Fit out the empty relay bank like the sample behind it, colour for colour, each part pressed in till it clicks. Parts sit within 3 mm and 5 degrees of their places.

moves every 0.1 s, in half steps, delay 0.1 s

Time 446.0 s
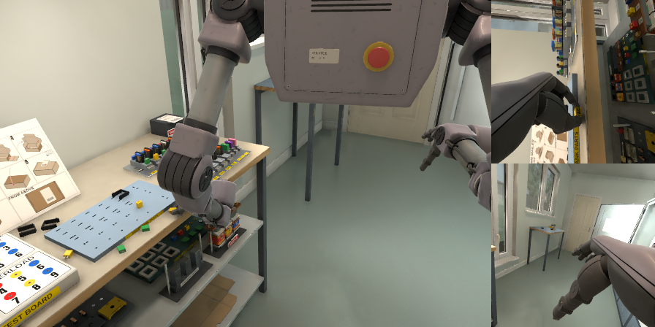C526 R624612489475581553540459582096t515488623i526605624m505606625r484606622l460602603e604578366 L437661499421562497519520404004t513467624i522440625m505456572r489460564l473462557e466586414

Lt502494498i499507498m500500497r500500497l500500498
Lm500500497l500500498
Lm500500497r500500497l500500498
Lm500500497l500499498
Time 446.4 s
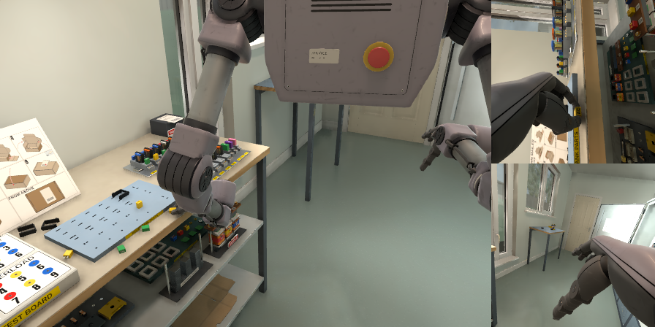C526 R624612489475581553540459582096t515488623i526605624m505606625r484606622l460602603e604578366 L437661498421562497519520404004t513468624i522440625m505456568r489460560l473462554e465586414

L500496500m500500497r500499497l500499498
L500484500
L501468502m500499498l500499499
L509444508495504494500m500499498r500499499l500499499
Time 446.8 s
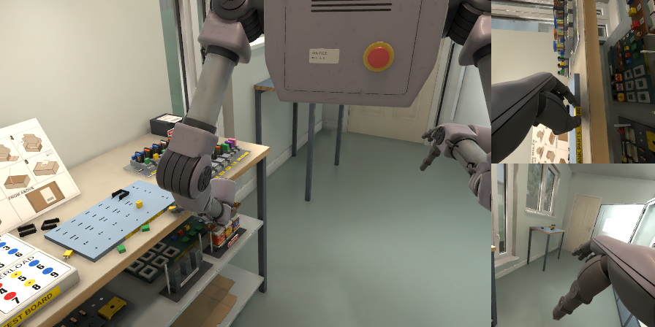C526 R624612489475581553540459582096t515488623i526605624m505606625r484606622l460602603e604578366 L437658499421562497519520404005t513468624i522440625m505456565r488459557l473461552e465584412

L524422516490510488500
L543418529482518476500t502492498r500499499l500499499
L562424542476526465500t502490498i499509497m500500499r500499499
L572438552472532461500t503488497i499511496
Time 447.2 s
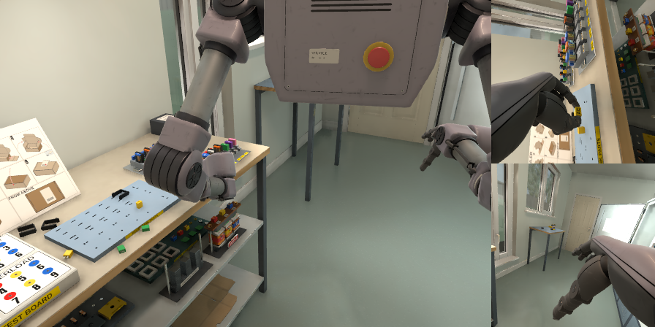C526 R624612489475581553540459582096t515488623i526605624m505606625r484606622l460602603e604578366 L443644503430571498512508401005t513468624i522440625m505455564r488458556l472460551e461580408

L576450554472534461500t503487496i499513495
L576464554471534459500t503485495i499514494
L576470554470534458500t504484495i499516494
L575476555470532458500t504484495
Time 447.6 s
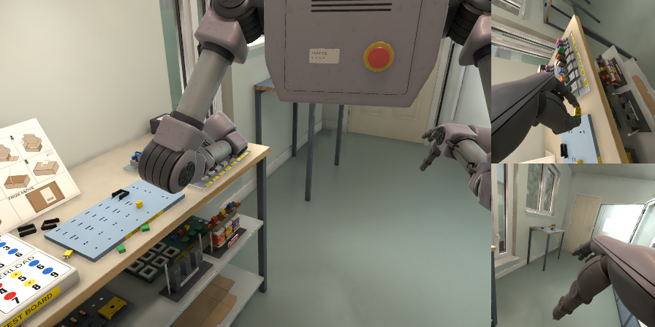C526 R624612489475581553540458582096t515488623i526605624m505606625r484606622l460602603e604578366 L460635514452588496487488402004t513467624i522441625m505455563r488457556l472460551e457581413

L576482554470532458500
L577486555468534456500
L579490557467534455500
L577494561467534455500
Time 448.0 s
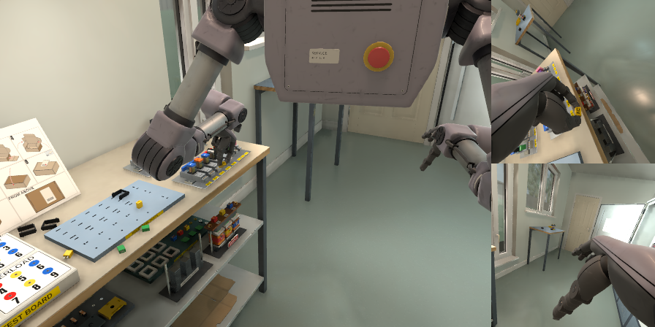C526 R624612489475581553540458582096t515488623i526605624m505606625r484606622l460602603e604578366 L479632526481597482455475414004t513467624i522441625m505455563r488457556l472460551e446585440

L579498559467534455500
L579502559467532455500
L578508562467532455500
L580514564467532455500
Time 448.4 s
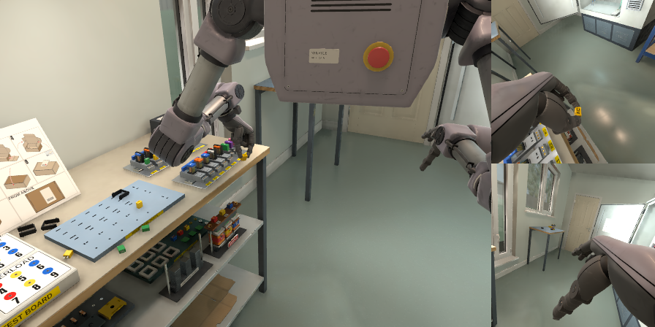C526 R624612489475581553540458582096t515488623i526605624m505606625r484606622l460602603e604578366 L497632538505592461427476436004t513467624i522441625m505455563r488457556l472460551e454590465

L579518559468532456500
L567524548475528464500
L548528533484520474500
L523520515491510486500
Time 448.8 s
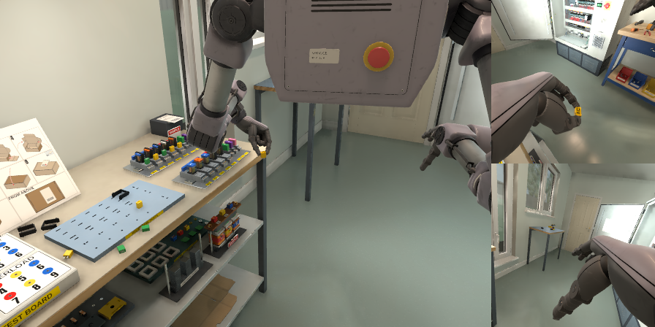C526 R624612489475581553540458582096t515488623i526605624m505606625r484606622l460602603e604578366 L511636547518580443411488455004t513467624i522441625m505455563r488457556l472460551e472591486

hold
hold
Lt504489497i499511496
Lt504494499i500506498
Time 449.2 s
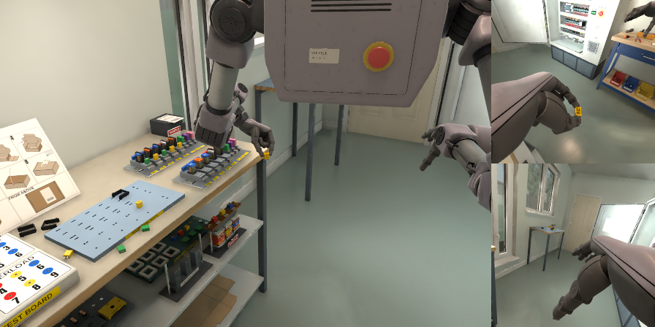C526 R624612489475581553540459582096t515488623i526605624m505606625r484606622l460602603e604578366 L512637548519579441410489457004t513467624i522441625m505455563r488457556l472460551e473590488

hold
Lt502493498 B500501503
B500504510
L500500500 B501508522
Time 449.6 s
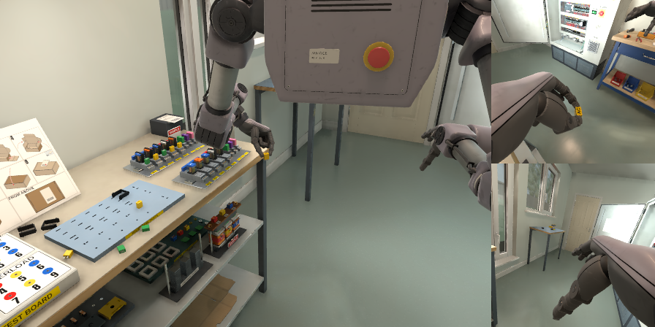C526 R623612490474581553539459582096t515488623i526605624m505606625r484606622l460602603e604578367 L510637547519579441411489456005t514468624i522440626m505455563r488457556l472460551e472590487

B502512534
B503515545
B503519554
B503522563
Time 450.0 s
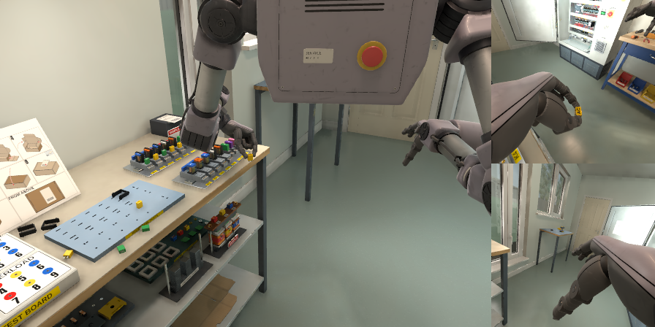C526 R610612501468581549528458586096t515488623i526605624m505606625r484606622l460602603e605578377 L491637545526579444417489445005t514468624i522440626m505455563r488457556l472460551e460590480

B503524571
B503526577
B503527580
B503528580
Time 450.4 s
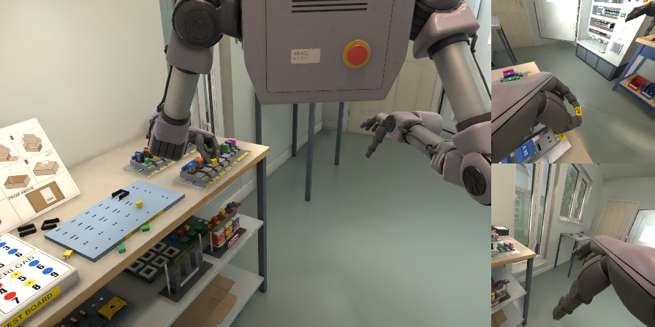C526 R586612515459581542512459590096t515488623i526605624m505606625r484606622l460602603e606578390 L461637536536579450429489431005t514468624i522440626m505455563r488457556l472460551e446590468

B503528581
B503527579
B503526576
B503524569
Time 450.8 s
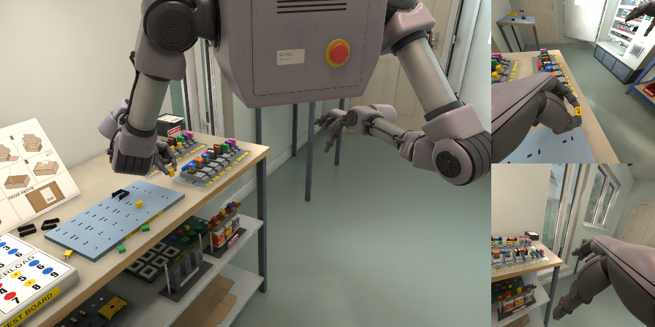C526 R550612527450581530488459590096t515488623i526605624m505606625r484606622l460602603e600578413 L424637514548579461449489415005t514468624i522440626m505455563r488457556l472460551e425590443

B503522563
B502519556
B502515546
B502511534
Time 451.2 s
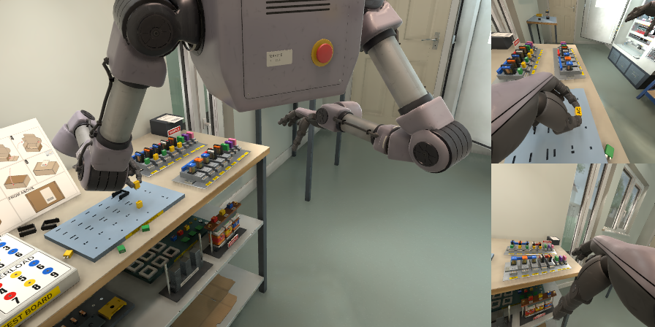C526 R526612529445581522473459587096t515488623i526605624m505606625r484606622l460602603e595578425 L404637496554579470464489407005t514468624i522440626m505455563r488457556l472460551e416590425

B501507522
B501503510
hold
hold
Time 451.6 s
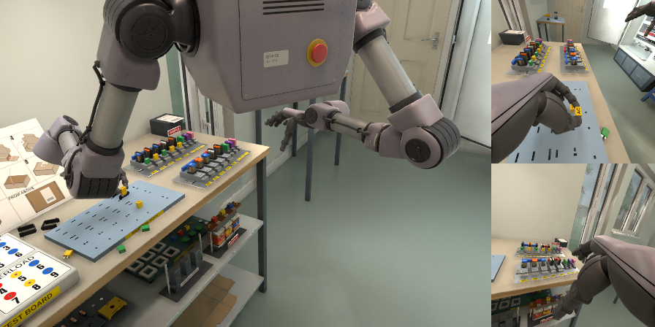C526 R520612529444581519470459586096t515488623i526605624m505606625r484606622l460602603e593578428 L399637491555579472468489406005t514468624i522440626m505455563r488457556l472460551e415590421

hold
hold
Lt500493498r500500501
hold
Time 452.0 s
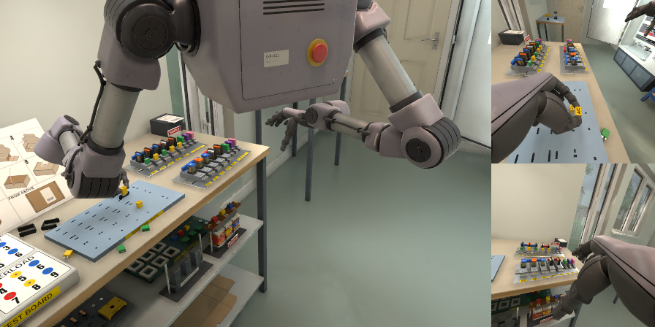C526 R520612529444581520470459586096t515488623i526605624m505606625r484606622l460602603e593578428 L400637491555579472468489406005t514468624i522440626m505455563r488457556l472460551e415590421

hold
L499518498500498503500
L496538498501496504500
L497560497500496503500
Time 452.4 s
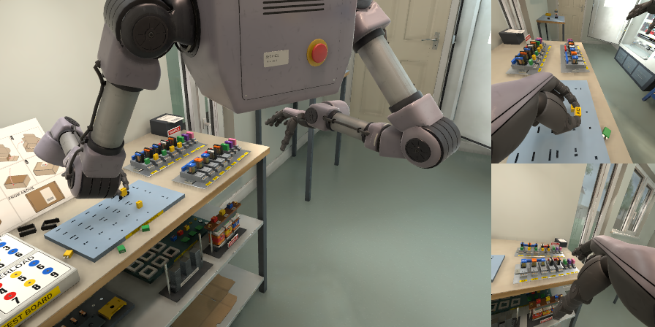C526 R520612529444581520470459586096t515488623i526605624m505606625r484606622l460602603e593578428 L399641491554579473469488406005t512467624i522440625m505455563r488457557l472460551e416591422

L499572498500496503500
L500558500t503493498i500508497
L500534500t503491498i499510497r500500499
L498516501t503489497i499511496
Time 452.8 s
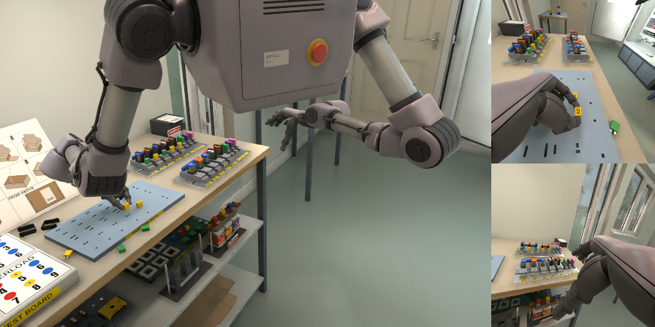C526 R520612529444581520470459586096t515488623i526605624m505606625r484606622l460602603e593578428 L399652491554580473471488405005t513468624i522440625m505455563r488457557l472460551e417591425

L498508501t502493499i499506498
Lt502493498
hold
hold
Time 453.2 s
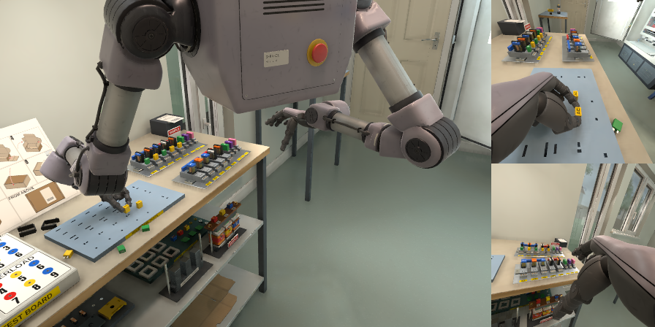C526 R520612529444581520470459586096t515488623i526605624m505606625r484606622l460602603e593578428 L399653491554580473471488405005t513467624i522440625m505455563r488457556l472460551e417591426

hold
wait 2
L500504500503498497500
L499508498503496495500
L499508498502496496500
